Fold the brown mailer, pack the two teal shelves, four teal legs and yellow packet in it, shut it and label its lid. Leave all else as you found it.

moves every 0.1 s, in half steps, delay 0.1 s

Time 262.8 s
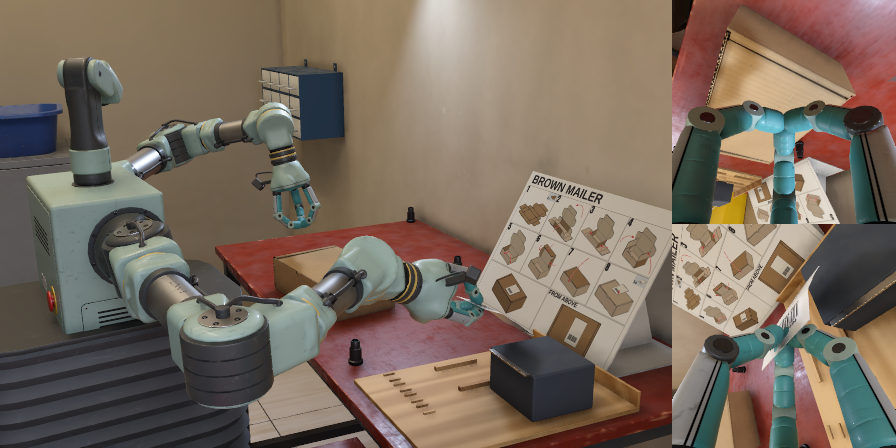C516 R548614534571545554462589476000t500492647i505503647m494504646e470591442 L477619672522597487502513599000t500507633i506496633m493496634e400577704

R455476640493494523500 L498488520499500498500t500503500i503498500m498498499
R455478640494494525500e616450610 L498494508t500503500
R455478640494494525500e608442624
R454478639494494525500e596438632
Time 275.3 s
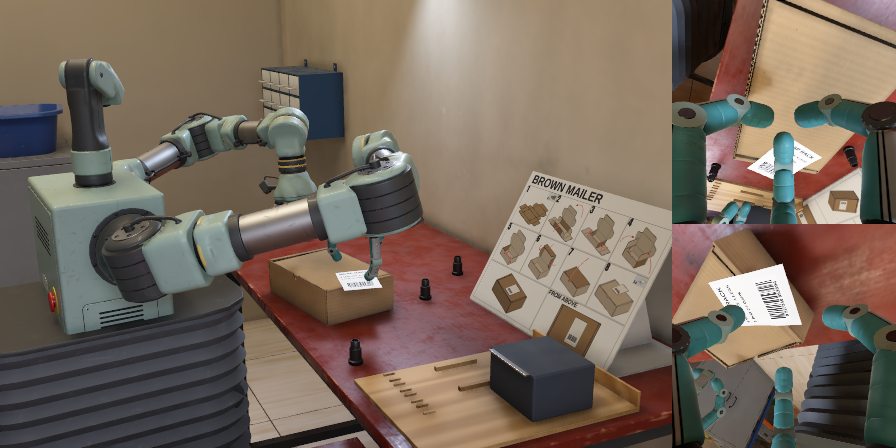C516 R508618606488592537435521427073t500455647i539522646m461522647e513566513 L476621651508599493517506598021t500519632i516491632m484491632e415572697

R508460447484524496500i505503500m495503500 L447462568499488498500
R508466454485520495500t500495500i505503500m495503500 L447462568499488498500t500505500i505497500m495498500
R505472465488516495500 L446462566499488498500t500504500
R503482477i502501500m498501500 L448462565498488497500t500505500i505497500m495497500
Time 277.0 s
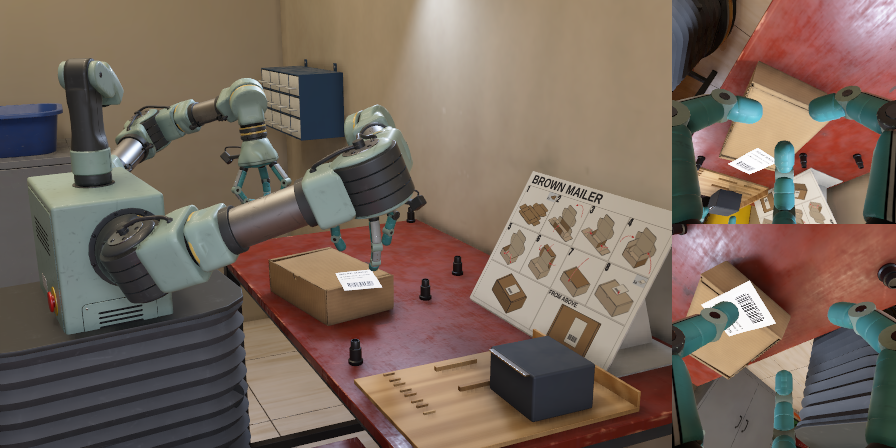C516 R511610594496595530427517434081t500451647i542524647m458524647e510559506 L457608676513599491501508600039t500529632i523487631m477487632e386569706

R509526499537454497500i496498500m504498500 L527528459501498497500t500497499i497502499m503502499
R509526499541454495500t500507499i491495499m509495499 L526528457501498497500t500497500i497502500m503502500
R509528499542454492500t500505500i496497500m505498500 L525528460502498496500t500495500i496503500m504503500
R510528501542456489500t500505500i496498500m504498500 L525528460t500496501i496502501m504502501
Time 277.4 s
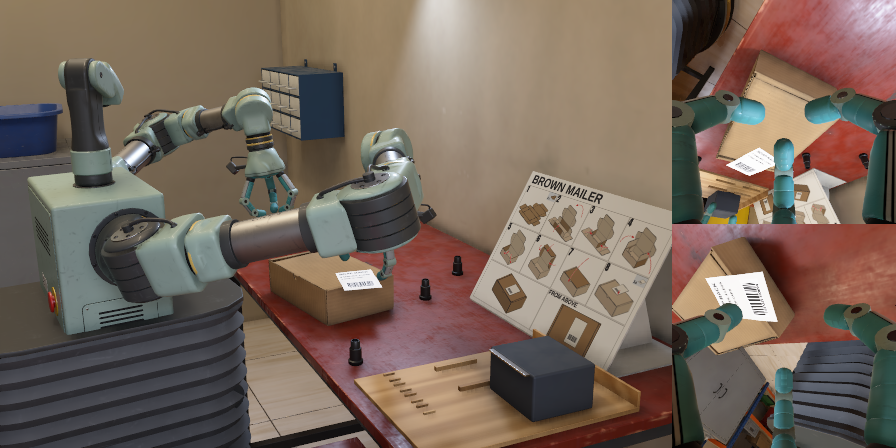C516 R512615595487588546446532422073t500454647i538522647m462522647e511569498 L462613670515599492500508600034t500526632i521488632m479488632e392571705

R510528501541458487500t500504500i496498500m504498500 L525528460t500493500i496502500m504502500
R511528503543460486500t500505500i496498500m504497500 L527530459501498497500t500497500i496502500m504502500
R510528501545460485500t500505500i496498500m504497500 L527530459t500493500i496503500m505503500
R508530502547462482500t500505500i496498500m504497500 L527530459502498496500t500497500i496503500
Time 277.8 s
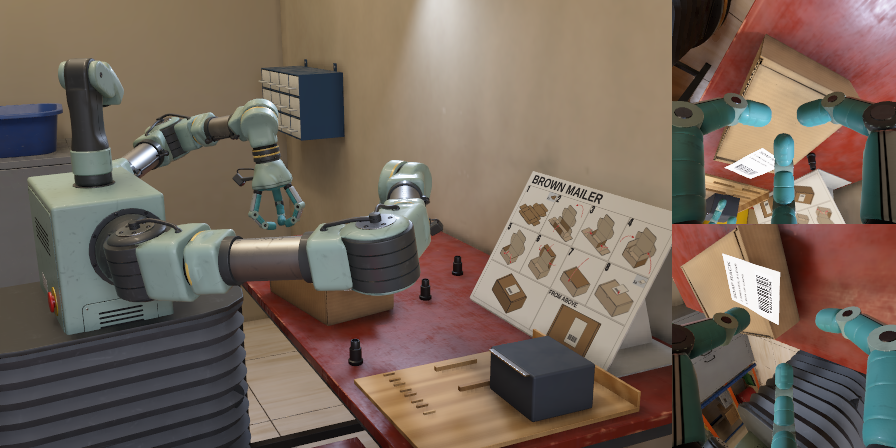C516 R514619595478576562469555422060t500461646i532519646m468519647e511581490 L467618663516599493499507600023t500520632i517490633m483490633e399574704

R508530502549464481500t500505500i496498500m504498500 L525528460t500493500i496503500m504503500
R507532508548468479500t500505500i496498500m504498500 L525528460502498496500t500496500i495502500m505503500
R502536515550470478500t500508500i496498500m504498500 L525528460t500496500i495502500m505503500
R493542527550472478500t500504500i496498500m504498500 L524530462501498497500t500496500i495502500m505503500
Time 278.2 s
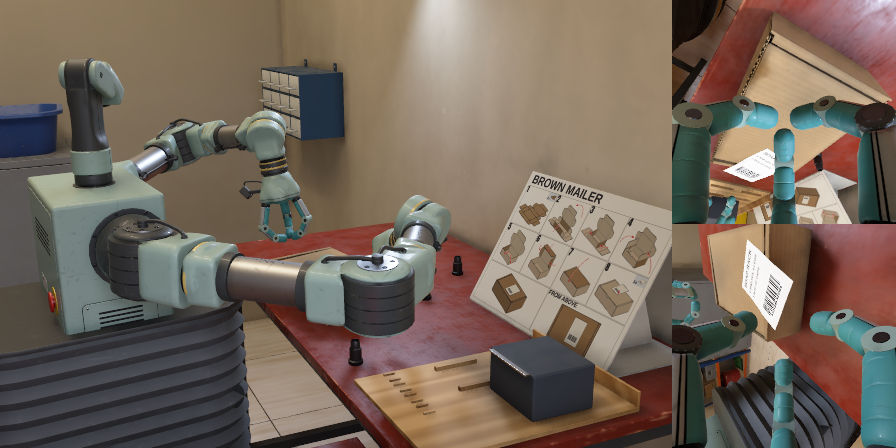C516 R515624596471559575492577436049t500467646i528516646m472516647e509594486 L471624657518598495498506600011t500513633i512493633m488493633e406576702

R486548539548476479500t500505500i496497500m504498500 L520532467t500496500i495503500m505503500
R482542541539482484500t500504500i496497500m504498500 L513534479t500495500i495503500m505503500
R484532532530488487500t500504500i496497500m504497500 L505536488t500495500i496503500
R490516518t500501500i499499500m502499500 L500536496t500495500
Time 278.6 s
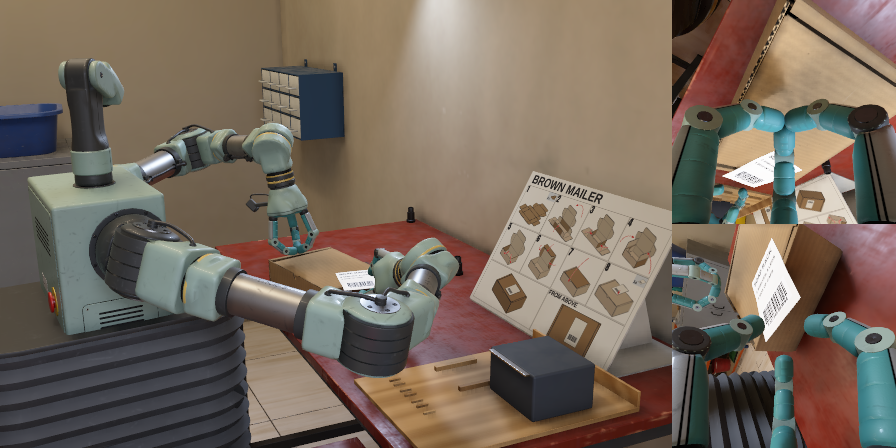C516 R514632603464539585511592462036t500475646i523513646m477513647e508610488 L476630651518598495498505600000t500509633i507496634m493497634e413581700

Rt500504499i494497498m506496498 L496534498t500497498i495503496m505503496
Rt500501500i498499500m501499500 L497526499t500497497i494503496m506503496
Rt500503499i496498499m505497498 L500518500t500497497
Rt500499501i502501501m499501501 Lm506503496
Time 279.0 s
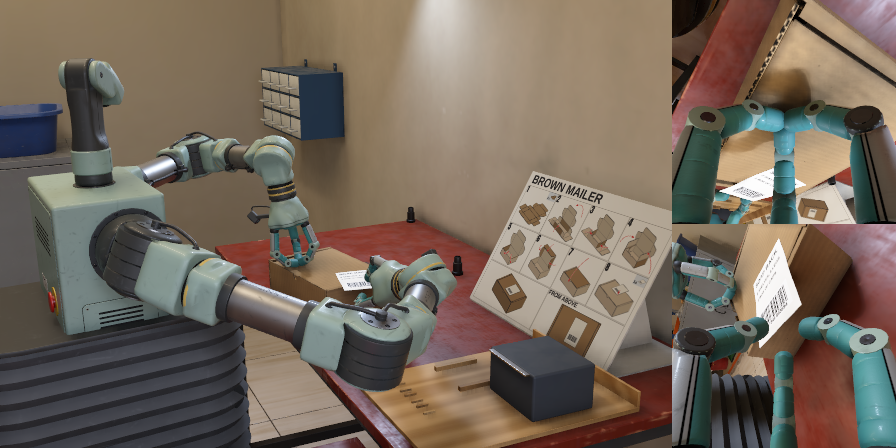C516 R513634605464536586514593467028t500477646i519511646m481511646e508612488 L476636650519598495498505600000t500508633i506496634m494497634e413584700

Ri501501501 Li495503497
Rt500499501
hold
R498498501
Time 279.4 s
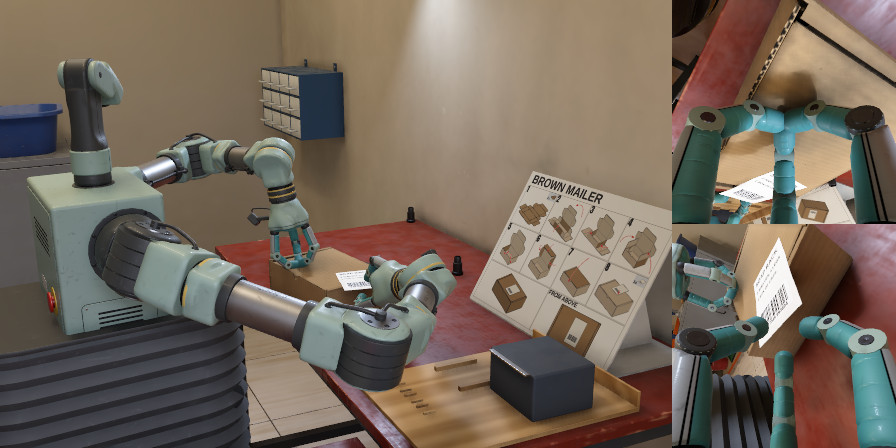C516 R513634605464536586514593467030t500477647i520512647m481511647e508612488 L476636650519598495498505600000t500507633i506497633m494497634e413584700

Lm505503496
Li496503497
R497498502502498499500
R496498505 L498504501
Lm504503497
Lt500498499
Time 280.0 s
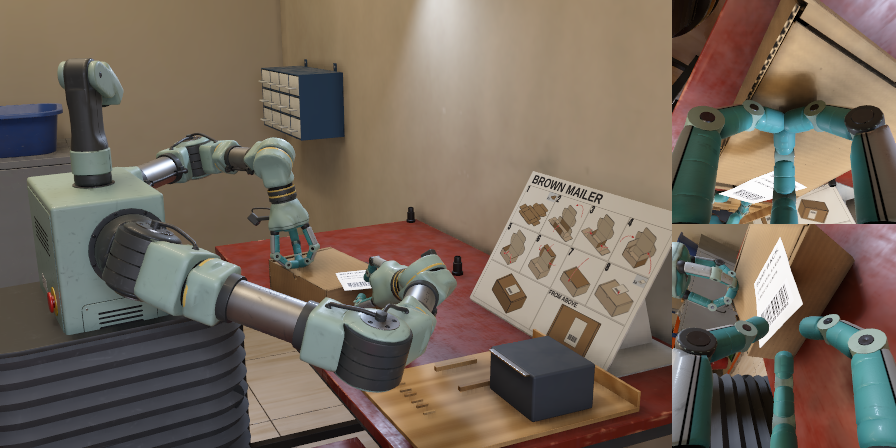C516 R513634605463536586514593467030t500477647i520512647m481511647e508612489 L476636650519598495498505600000t500507633i506496633m494497634e413584700

Lm504502497
hold
Li497503498
R496500505
R493504511
R487506521
R484506528e509500523
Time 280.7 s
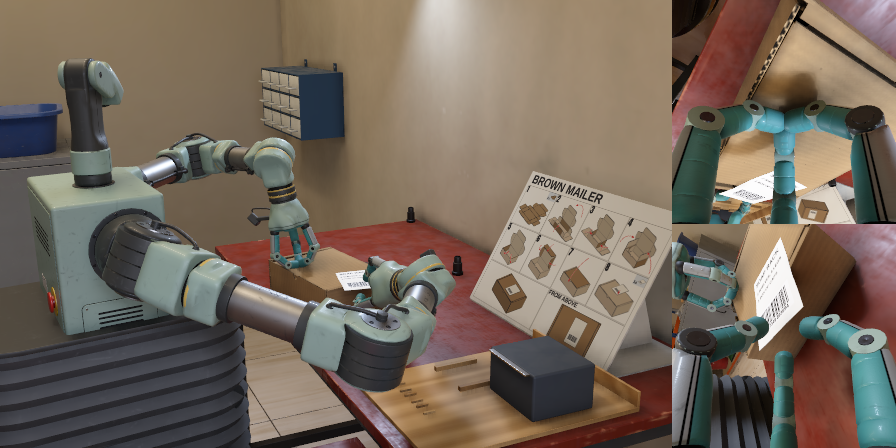C516 R512635606463536586514593467030t500477647i520512647m481511647e508613490 L476636650519598495498505600000t500507633i506496633m494497634e413584700

R483504531
R486500527 Lm504502497
R488498523 Lt500499499
R491496517 Lm503502497
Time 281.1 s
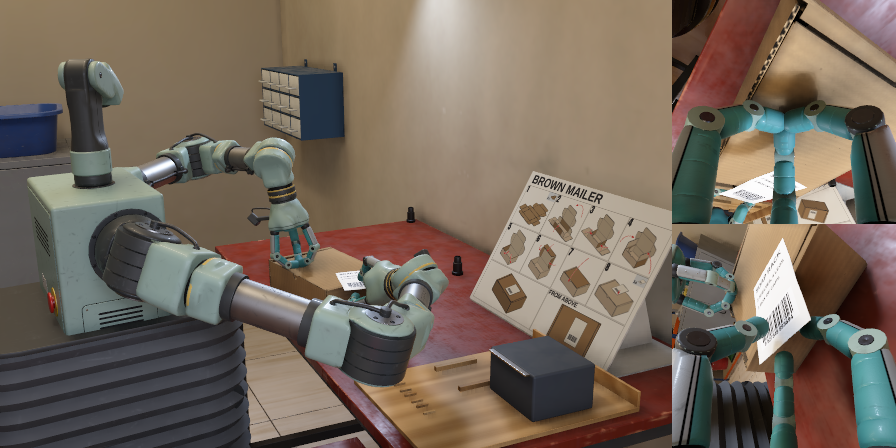C516 R509636612463536586515593468030t500477647i520512647m481511647e510613494 L476636650519598495498505600000t500508632i506496633m494497634e413584700

R493496511 Li498503498
hold
Li498503498
hold
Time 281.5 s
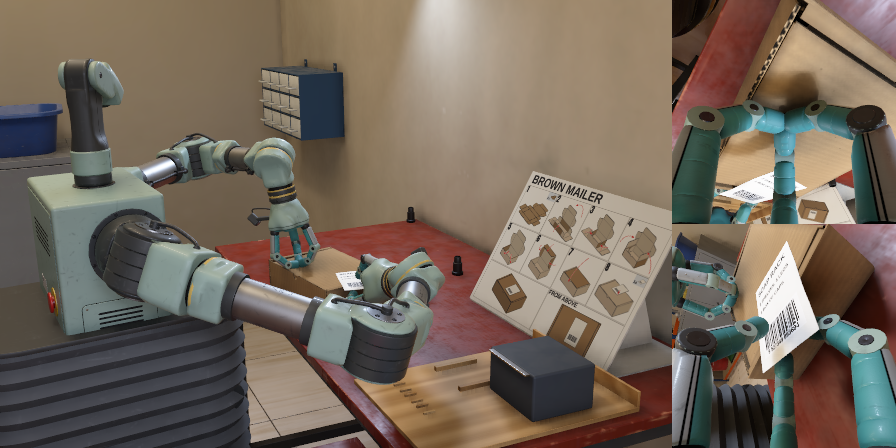C516 R509636613463536586514593467030t500477647i520512647m481511647e510613495 L476636650519598495498505600000t500508632i506497632m493497633e413584700

Rt500506500i496497500m504497500
hold
Rt500506500i495497500m504497500
Rt500506500i495497500m505498500
Rt500506500i495497500m505498500
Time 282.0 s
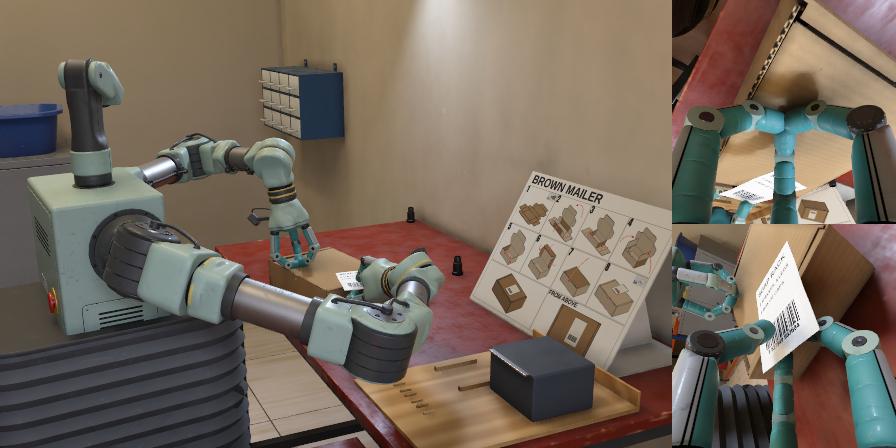C516 R509635613463536586514593467020t500483647i516509647m484509647e510613495 L476636650519598495498505600000t500508632i506497632m493497633e413584700

Rt500506500i495497500m505498500
Rt500506500i495497500m505497500
Rt500506500i495497500m505497500
Rt500506500i495497500m505497500
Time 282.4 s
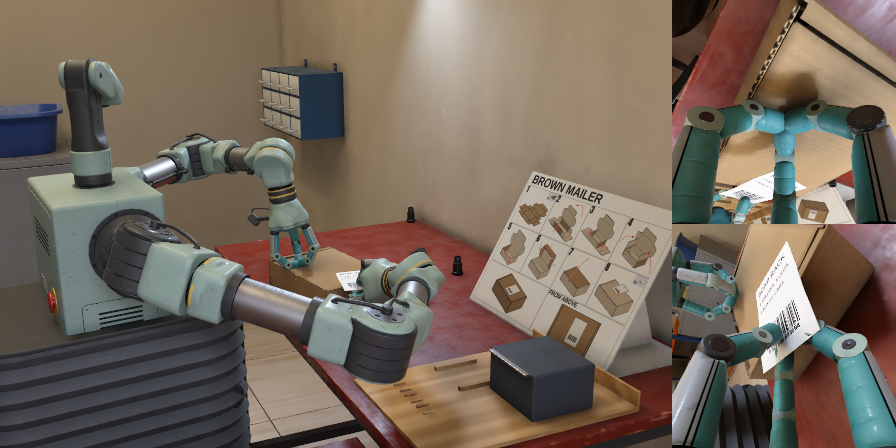C516 R509636613463536586514593467007t500490647i511506647m490506647e510613495 L476636650519598495498505600000t500508632i506497632m493497633e413584700

Rt500500499i494497499m505496499
Rt500504498i497498498m503498498
Rt500508496i493495495m507495495
Rt500513494i489493492m512493492 Lm503502498
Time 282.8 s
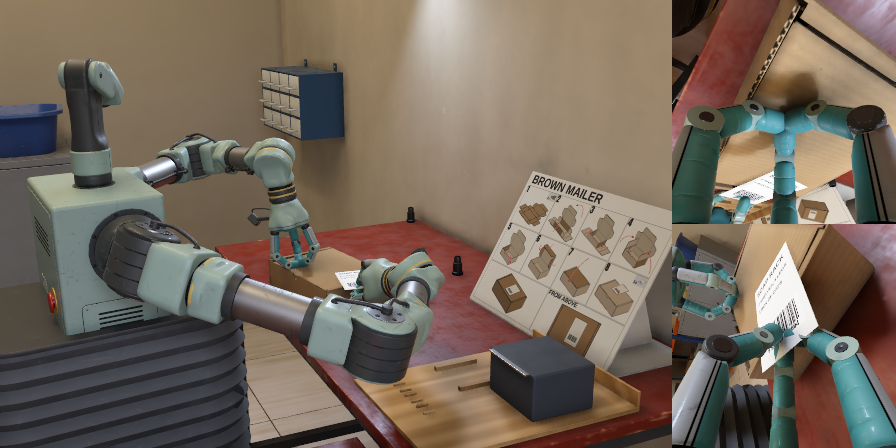C516 R509635613463536586514593468002t500491648i507505647m492505647e510613495 L476636650519598495498505600000t500508632i506497632m493497633e413584700

Rt500514493i486491491m514491491 Li499503498
Ri487491491
hold
Lt500499499
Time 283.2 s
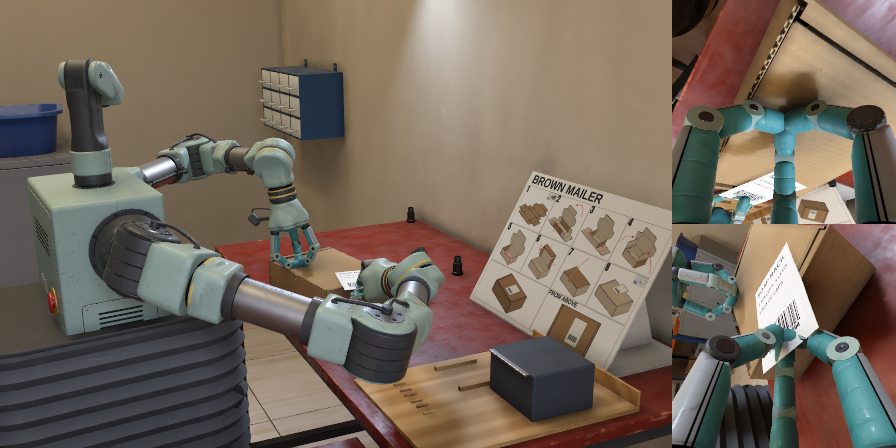C516 R509635613463535586514594468000t500492647i506505646m494504646e510613495 L476636650519598495498505600000t500508632i506496632m493497633e413584700

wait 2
R497494499
R498488501
R498478501
R497472502
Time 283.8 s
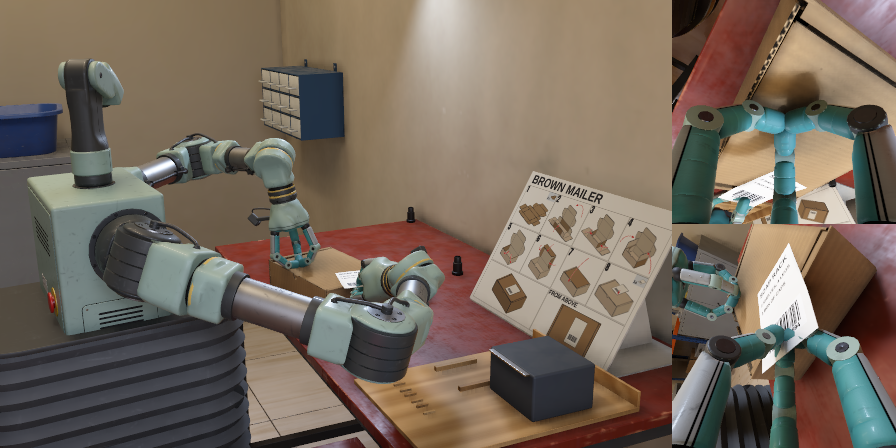C516 R509634613463535586514594468000t500492647i506505646m494504646e510613495 L476636650519598495498506600000t500508632i506497632m493497633e413584700

R497466502
R497462502 Lm502502498
R498462504
R497466502500500500500
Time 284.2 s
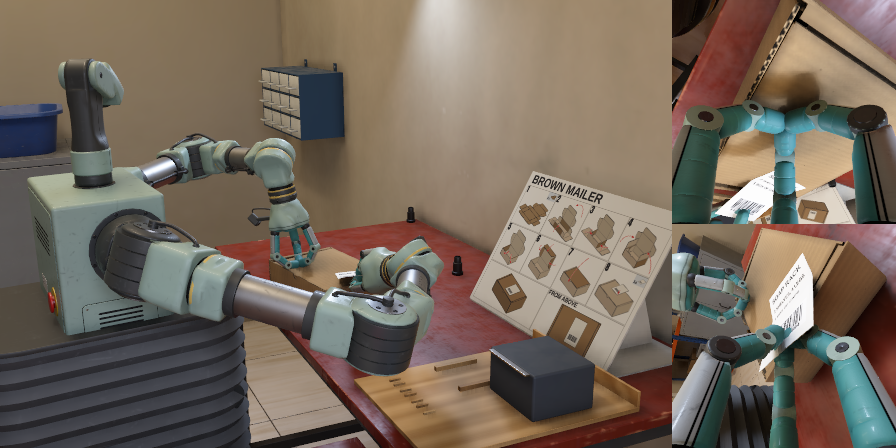C516 R508630614463536586514593467000t500492647i506505646m494504646e511610495 L476637650519598495498506600000t500508632i506497632m493497633e413584700

R498472501
hold
R498490501
hold
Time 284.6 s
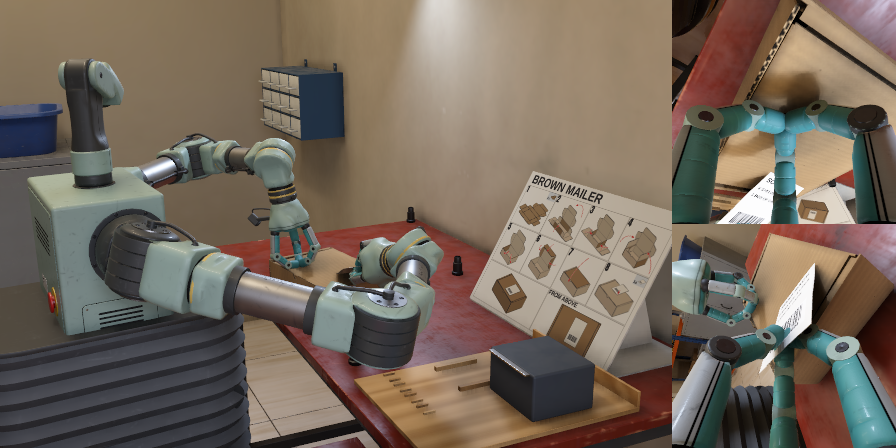C516 R508626614463536586514593467000t500493647i506504646m494504646e511607495 L476637650519598495498505600000t500508632i506497632m493497633e413584700

hold
hold
R497492502
R497484502
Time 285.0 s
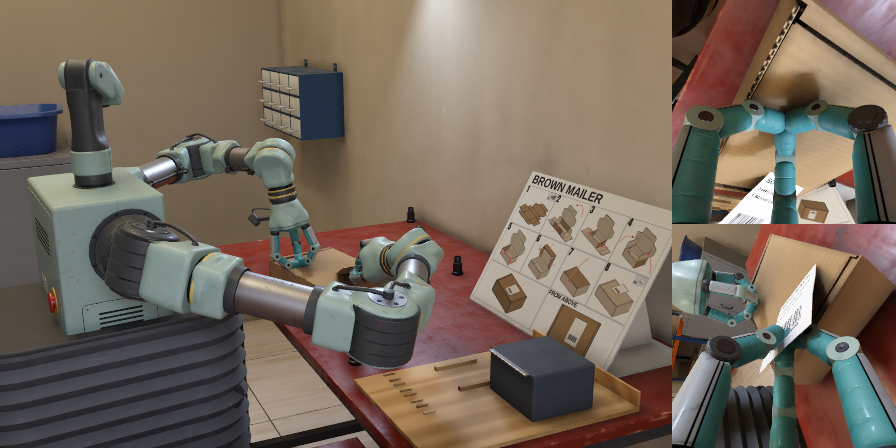C516 R508625614463536586514593467000t500493647i506504646m494504646e511607495 L476637650519598495498505600000t500508632i506497632m493497633e413584700

R496470505
R494458506
R493450509498502501500 L497494502
R492448510496506500500 L496484505
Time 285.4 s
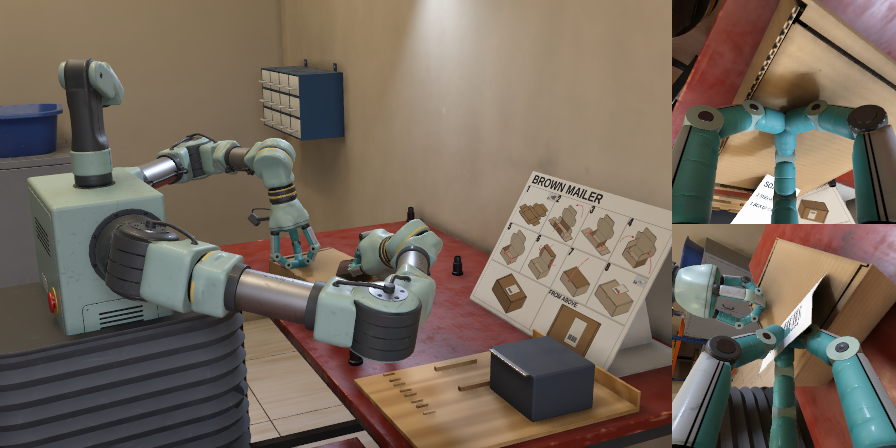C516 R508619615463536586514593467000t500493647i506504646m494504646e512604496 L476636650519598495498505600000t500508632i506497632m493497633e413584700

R488454512490512503500 L492466510
R485458514484516505500 L491448517499500498500
R482466517478524506500 L491440533498500497500
R479470519474530506500 L493442551495500496500i498503498m503502498
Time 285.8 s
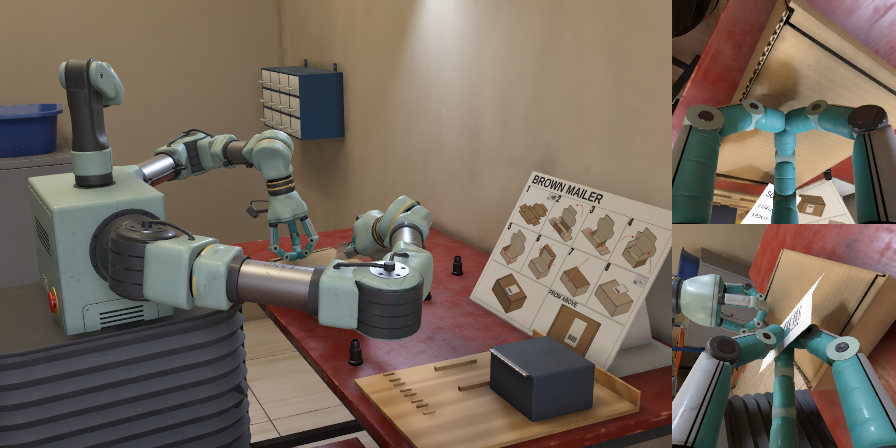C516 R507613617468540586510591460000t500493647i506504646m494504646e513598497 L475631652519598495498506600000t500508632i507497632m493497633e411582701

R478474522474534506500e504398523 L496448568492502495500
R477474520475538508500e500398532 L498454575491502493500
R477476520476538507500e497402539 L499456577491504493500
R477478520479540508500 L500460574491502493500
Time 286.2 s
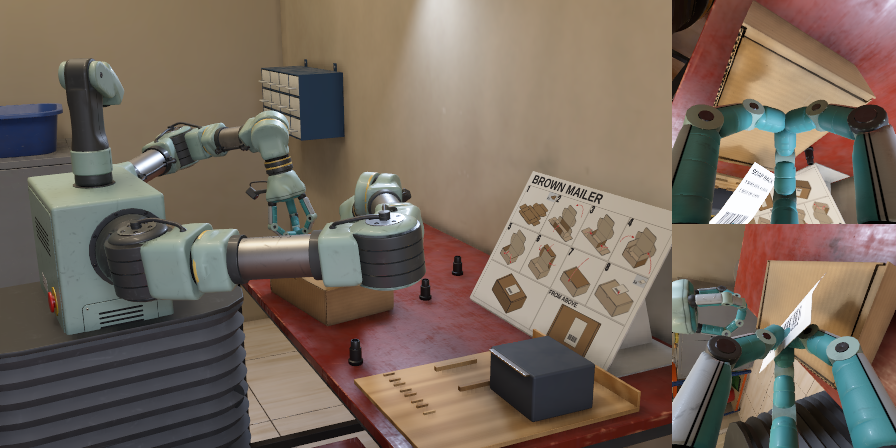C516 R503609621485554583495583445000t500493647i506504646m494504646e514578502 L475622665522597490499511599000t500509632i507497632m493497633e401578704

R478480522481542507500 L498466559492502495500
R476484523483544507500 L499474542t500498499
R476488526485544506500 L499484522
R476490526489544504500
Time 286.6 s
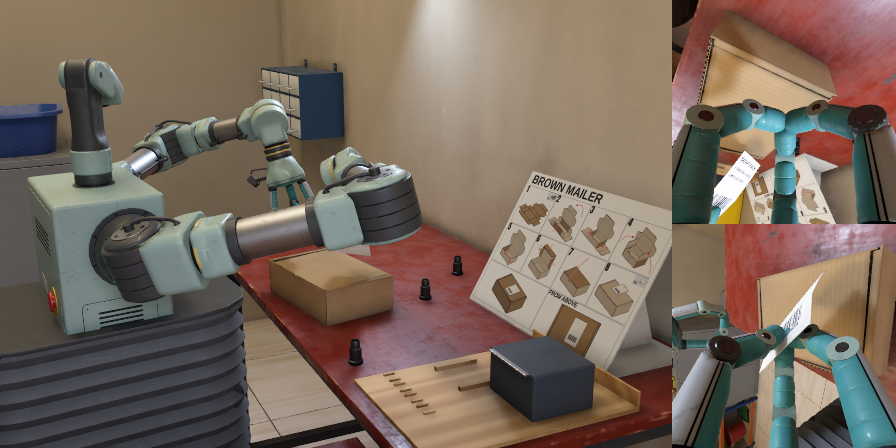C516 R500607625503562578477576440000t500493647i506504646m494504646e513566510 L475617674524596486500514599000t500509632i507497632m493497633e396577705

R475494529490544503500
R473498530494546501500e489458588
R472502531496546500500e486460594
R473504532498546501500e480462600
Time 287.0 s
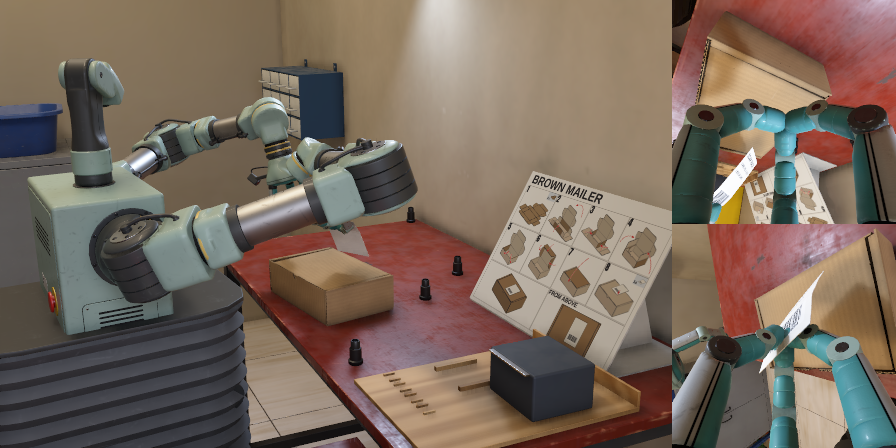C516 R497607630520566572463573443000t500493647i506504646m494504646e512561520 L475617674524596486500514599000t500509632i507497632m493497633e396577705

R473506532502546499500
R473506532503546498500
R472506531505544497500 Li497503498
R473504530507540496500
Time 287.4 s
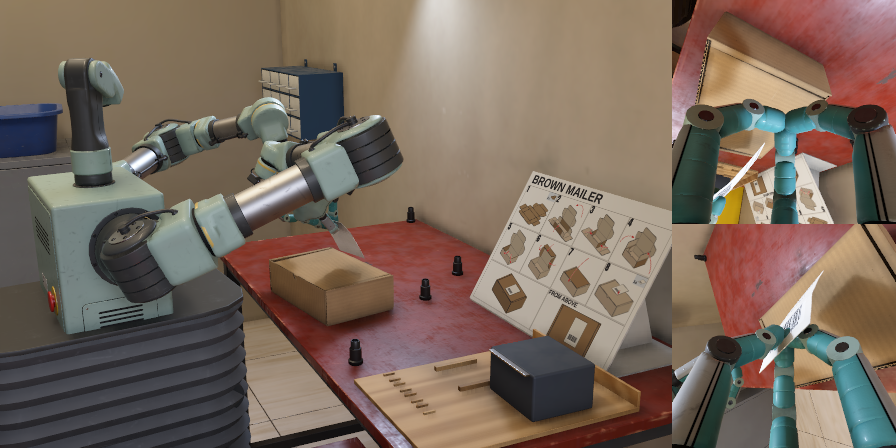C516 R493608636541565564448574457000t500493647i506504646m494504646e507553542 L475617674524596486500514599000t500509632i507497632m493497633e396577705

R478504522508532498500i488493492
R486504515505522497500
R491500505503512498500
hold
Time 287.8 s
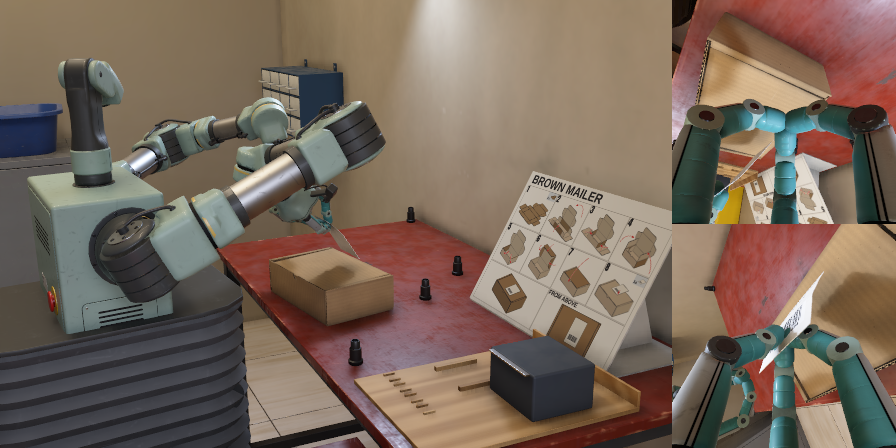C516 R490609640551563559443576468000t500493647i505504646m494504646e502550553 L475617674524596486500514599000t500509632i507497632m493497633e396577705

hold
R499498498
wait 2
R503502501498500501500
R508508502496498500500
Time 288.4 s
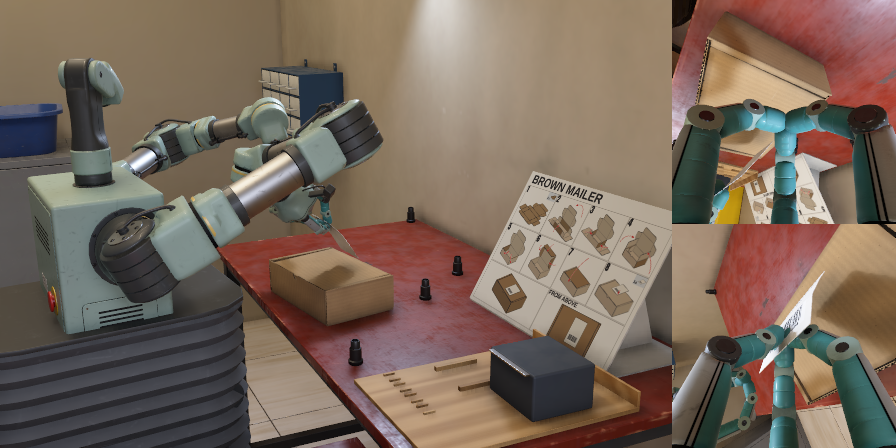C516 R490609640552562559444576469000t500493647i505504646m494504646e502550554 L475617674524596486500514599000t500509632i507497632m493497633e396577705

R517516509492496498500
R520524511491496496500 L500498496
R518528510492496495500 L509502488
R508528505 L522506478499500503500
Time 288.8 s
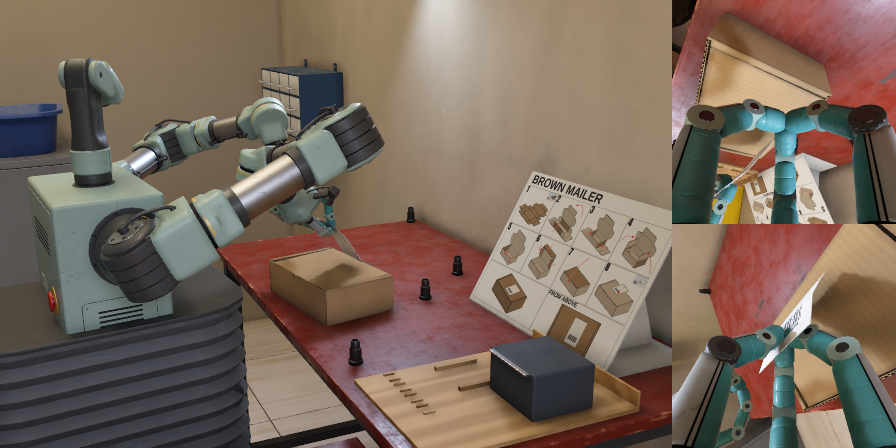C516 R492612641551564557445576465000t500493647i505504646m494504646e502552554 L475617674524596486500514599000t500509632i507497632m493497633e396577705

R495526496501498497500 L545512458500500507500
R487524489 L564518439499502510500
R482524485e498508513 L580524423500500512500
R479524484 L586526417499500514500
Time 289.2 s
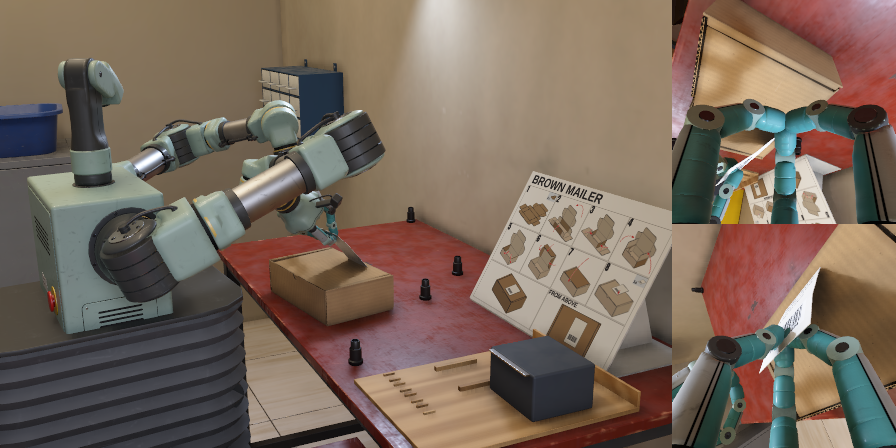C516 R492618641552564557446576463000t500493647i505504646m494504646e503555557 L483620667520597486500515599000t500509632i507497632m493497633e410577701

R479526484 L588528413499500514500
R480528486 L586528417499500514500
R481528488 L573530427502500511500
R484526489 L555530444503500510500
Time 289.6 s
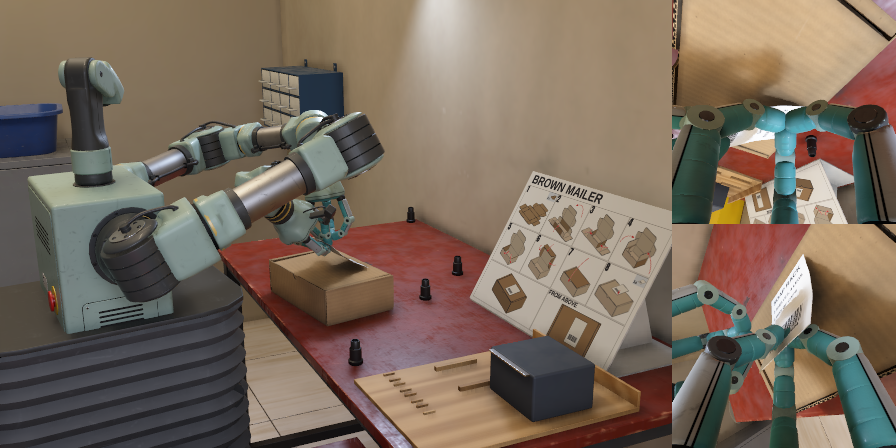C516 R489623639552564557447576464000t500493647i505504646m494504646e502557559 L497625653511598485499515599000t500509632i507497632m493497633e430577689

R488518491 L531534466507500508500
R490512494 L513536483509500507500
L503536494510500506500
R496502498 L499534498510500506500
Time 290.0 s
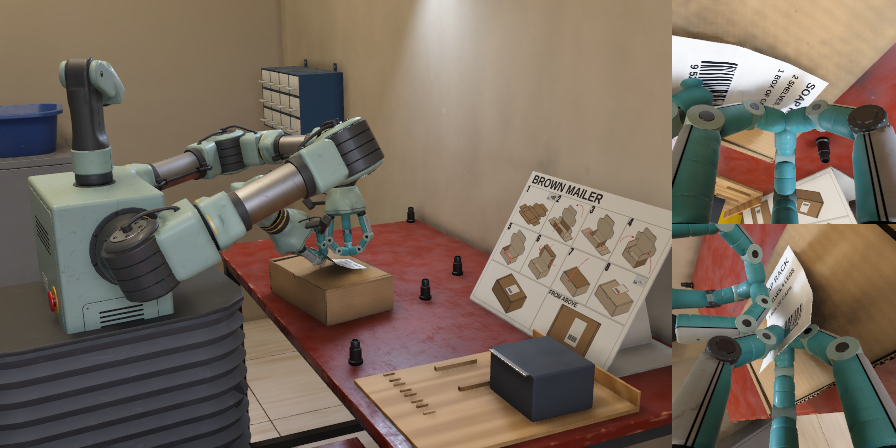C516 R487626638552564557447576464000t500493647i505504646m494504646e502558561 L503631647507599488498512599000t500509632i507497632m493497633e436578684

L499526498509500504500
L499516498
Ri488492492 L499508498m503502498
Lt500496499i496503497m505503497
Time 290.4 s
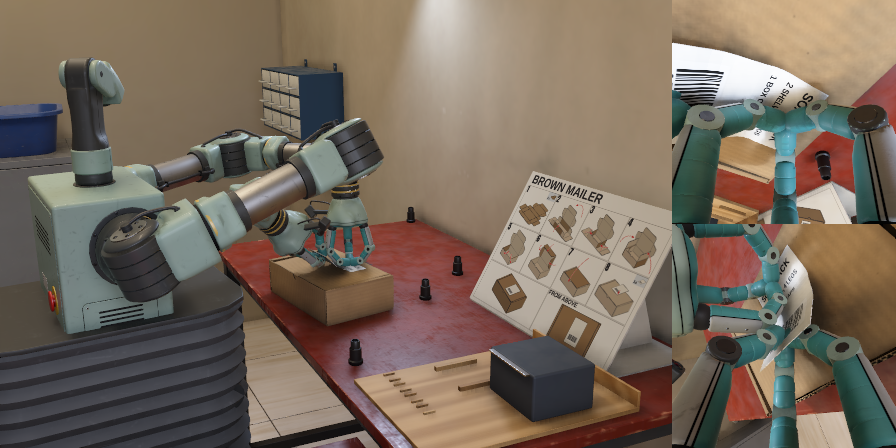C516 R487627638552564557446576463000t500493647i505505646m494504646e502558561 L503636648504600493498507600000t500509632i506498632m493498633e438580683

Rt500512493 Lt500494497i492505494m509505494
Lt500492496i490506493m511506493
hold
Li490506493
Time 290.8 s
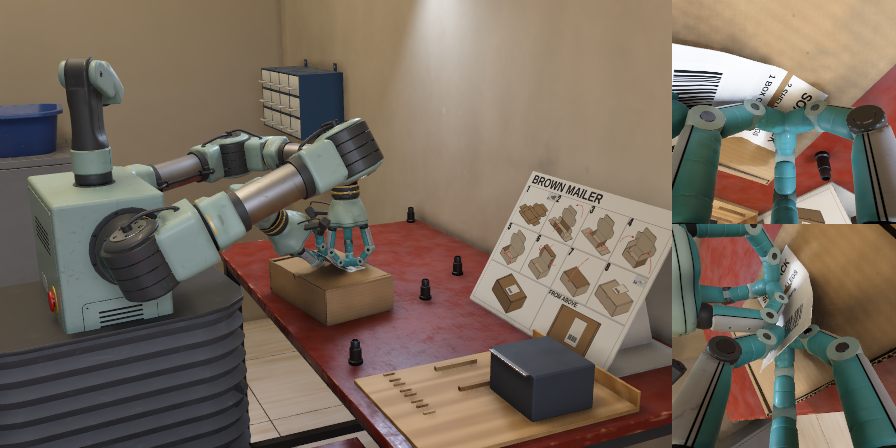C516 R487627638552564557446576464000t500493647i505505646m494504646e502558561 L503636648504600493498507600000t500508632i506498632m494498632e438580683

hold
R501498497 Lt500492496i489506493m511506492
R500498496
hold
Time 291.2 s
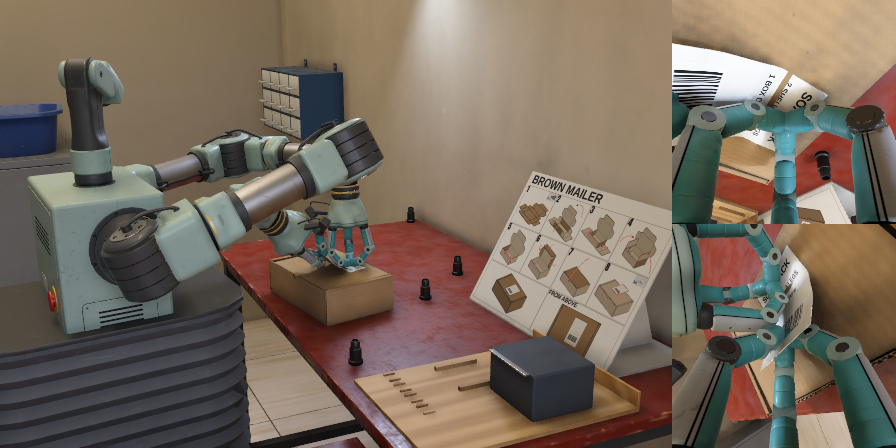C516 R487626638552564557447576464000t500493647i505505646m494504646e502558561 L503636648504600494498506600000t500507632i506498633m494498633e438580683

Lm512506492
Li489506492
hold
hold
Rt500506497i494496496m507496496
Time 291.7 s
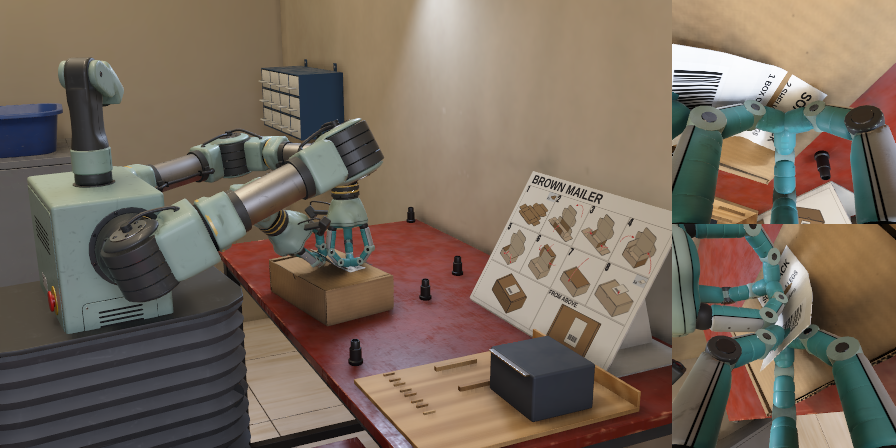C516 R487627638552564557447576463000t500493647i505504646m494504646e502558561 L503636648504600494498506600000t500507632i506497633m494497633e438580683

Rt500501500i499500500m501500500
Rt500499500i501501500m499501500
Rt500497500i502501500m497501500
Rt500496499i503501499m496502499
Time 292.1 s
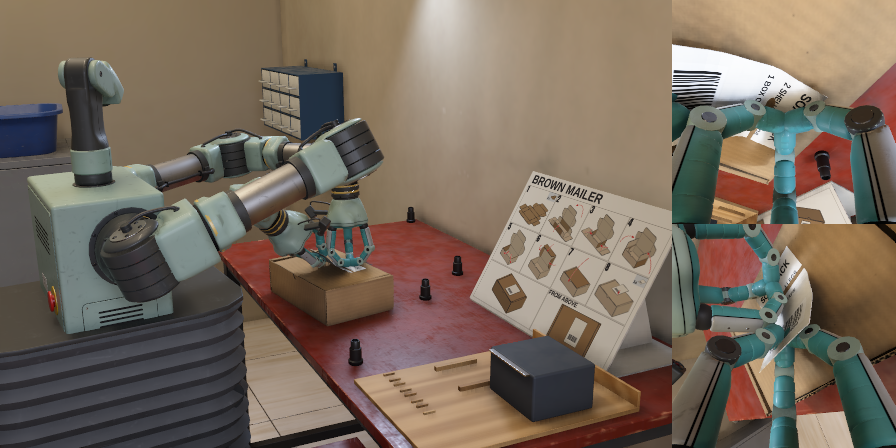C516 R487627638552564557446576464001t500491648i507506646m493505646e502558561 L503636648504600494498506600000t500507632i506497633m494497633e438580683

Rt500491499i507503500m492504500
Rt500490499i508503500m491505500
Rt500490500i508503501m490504501
Rt500491502i505501501m492503501
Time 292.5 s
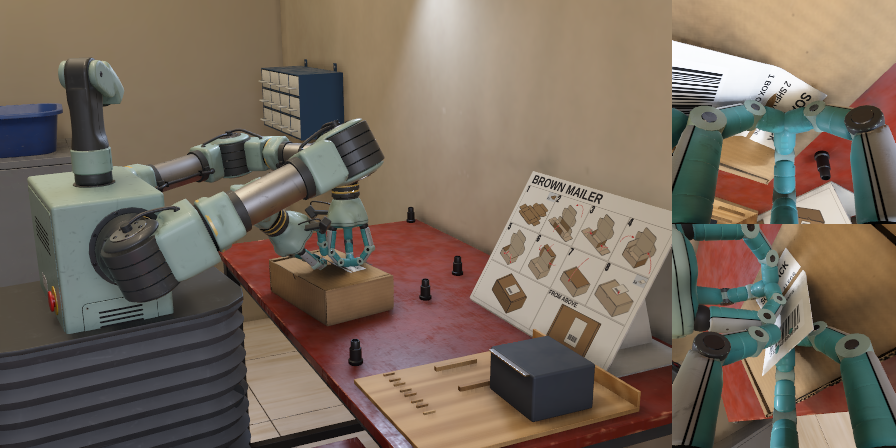C516 R487627637552564557446576464012t500487645i512508646m488508646e502558561 L503636648504600494498507600000t500507632i506497633m494497633e438580683

Rt500492503i501500501
Rt500492503i499499500
Rt500492504
Rm500499500
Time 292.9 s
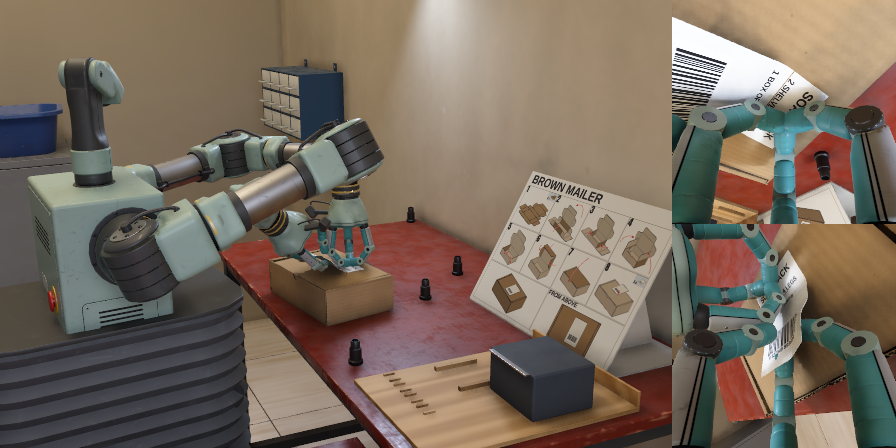C516 R487627638552564557446576463021t500484644i515509647m481511647e502558561 L503636648504600493498507600000t500507632i506497633m494497633e438580683

R500496500t500492504
Rt500492504m501499500
Rt500492504m503498500
R502496499t500492504m504499500
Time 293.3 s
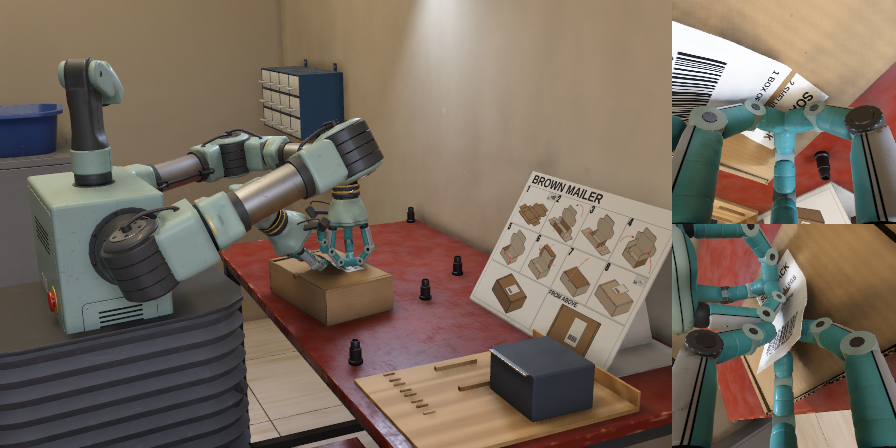C516 R487626637552564557446576463020t500484646i515509647m482510647e502558561 L503636648504600493498507600000t500507632i506498633m494497633e438580682

R498496497498500501500m503499500
R492494491
R485490483498500504500t500492503
R479488475497498506500t500492502i501501500m499501500
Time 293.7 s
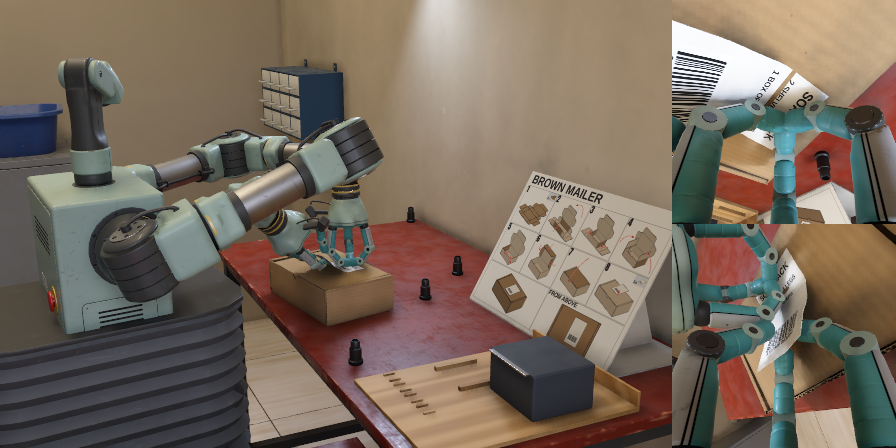C516 R486626637551564557446576463021t500480648i515509647m485509647e502557560 L503636648504600493498507600000t500507632i506498633m494497633e438580682

R472486468492496510500t500497500
R475488461489490513500t500501498i504502500m496502500
R485486455484484516500t500504498
R505486446482476520500t500500498i505503500m495503500e537502402
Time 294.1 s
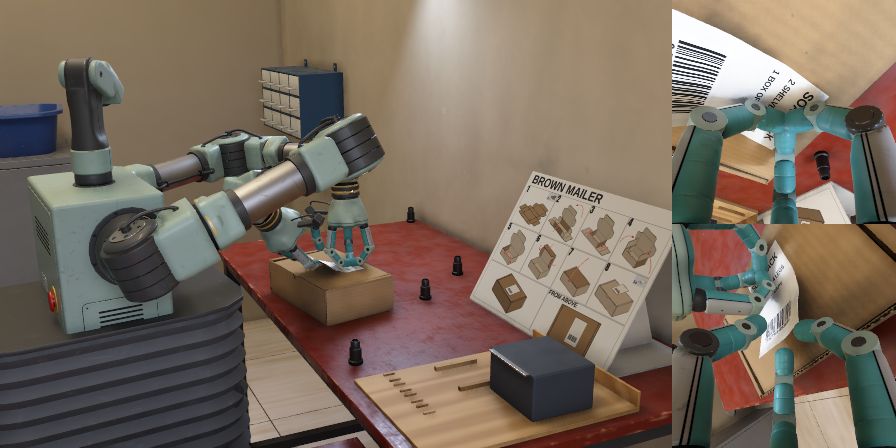C516 R482624632546570555443571458026t500476648i517510646m483510647e504556555 L503636648504600494498506600000t500507632i505498633m494497633e438580683

R526484438478468522500i504502500
R542484438480462526500t500495499i506503500m495503500
R553490441482460529500t500496500i504502500m496502500
R560500453485462534500t500494500i506503500m494503500
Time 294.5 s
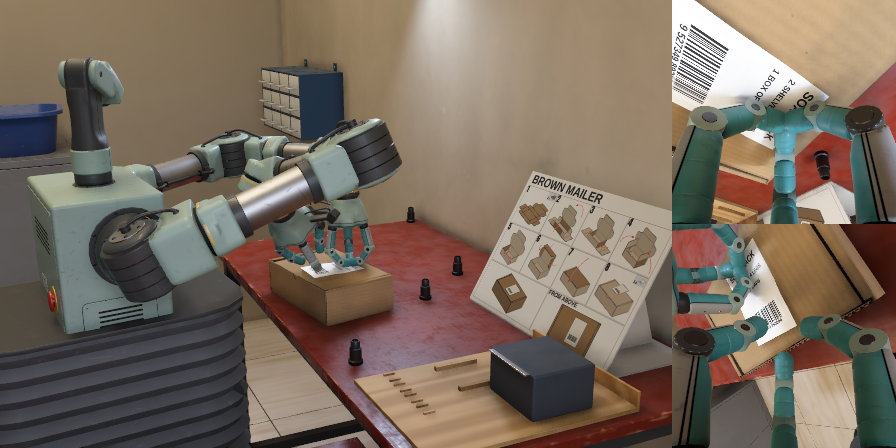C516 R486623622526581552445557439035t500474646i522513646m478513647e511558532 L503636648504600494498506600000t500507632i506498633m494498633e438580683

R568510465487468538500
R572520476490472538500t500494500i505503500m495503500
R575524481491474540500
R566524487494478536500t500496500i503502500m497502500
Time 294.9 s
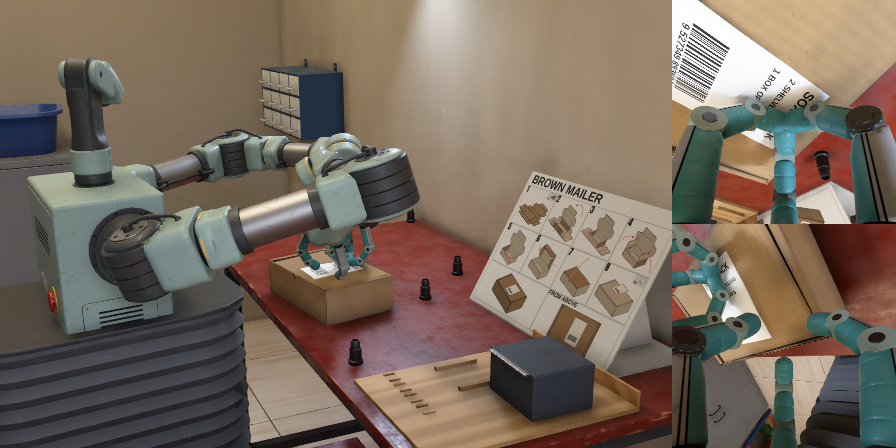C516 R497625615498587548447540425048t500468647i528516647m472516647e514567518 L503636648504600494498506600000t500507632i506498633m494498633e438580683

R551518491496484528500t500498500
R527512495498490517500
R512504497
hold
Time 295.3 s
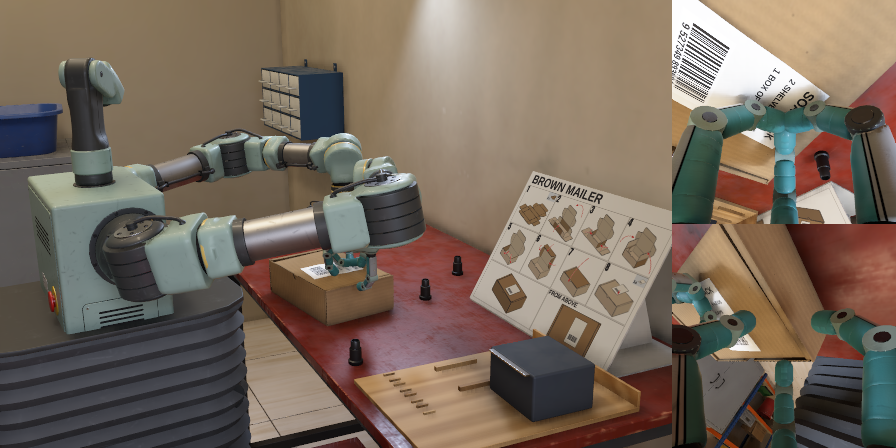C516 R504628614480587545448530420053t500465647i530517647m470517647e515573517 L503636648504600494498506600000t500507632i506498633m494498633e438580683

hold
R497498499
R497498499500500500500
R497500499
R497504499
R500512500
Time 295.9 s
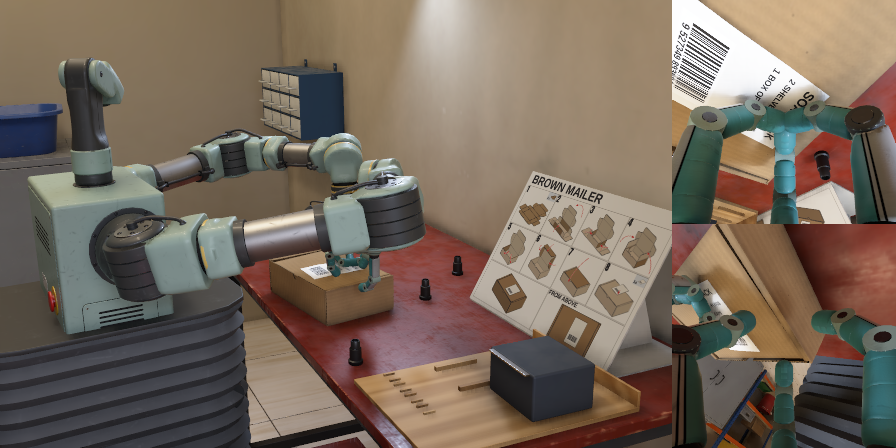C516 R505628614478586545449529419053t500465647i530517647m470517647e515574517 L503636648504600494498506600000t500507632i506498633m494498633e438580683

R500520500
R500526500
R500530500
R500528500 L495502496501502502500
